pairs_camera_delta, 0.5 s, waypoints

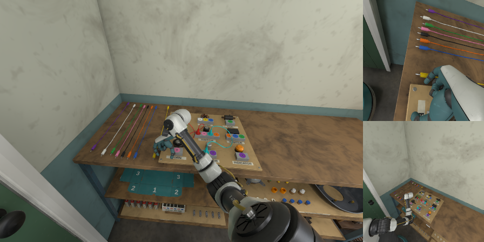R -84 172 686, 9 95 30, -89 -6 45, 44, tips 15 6 120, 15 88 121, 6 43 74, -10 40 66, -22 39 59. Base. Head -41 34. Camera 561, 4 -80 -60

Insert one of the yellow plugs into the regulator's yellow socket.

position x=-35 y=-2 z=+1 rotation rx=+0.1 ry=+0.0 rz=+0.0 grip=-1 thumb thumb_x=+0 thumb_y=+0 thumb_z=+0 index index_x=+0 index_y=+0 index_z=+0 middle middle_x=+0 middle_y=+0 middle_z=+0 ring ring_x=+0 ring_y=+0 ring_z=+0 little little_x=+0 little_y=+0 little_z=+0 | base forward=+0 left=+0 turn_left=+0.0
